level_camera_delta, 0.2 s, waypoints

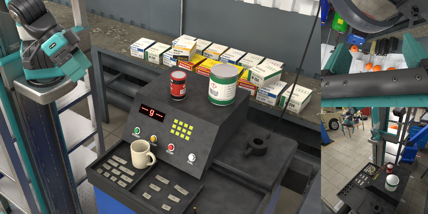R -207 422 735, 60 78 -19, -8 30 95, 94. Camera 1021, 0 59 80, 100 1 0

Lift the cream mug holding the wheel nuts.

R537588499462442506500
